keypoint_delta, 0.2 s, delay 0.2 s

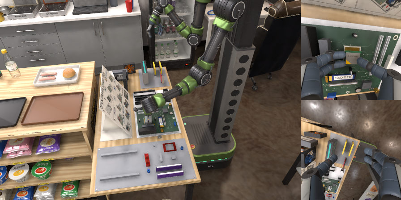R 5 773 1654, 0 100 0, 86 0 50, 65, tips 0 -42 145, 12 40 146, -12 40 146. L -61 1031 1009, -6 99 14, -11 -15 98, 24, tips 0 21 129, 12 -20 131, -12 -19 131. Base. Camera 1068, -3 65 76, 100 4 0

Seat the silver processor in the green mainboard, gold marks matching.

R500500500496500497504500502t500500500i500500500m500500500 L494504500506503486503499515t500496498i500500499m500500500 B500500500
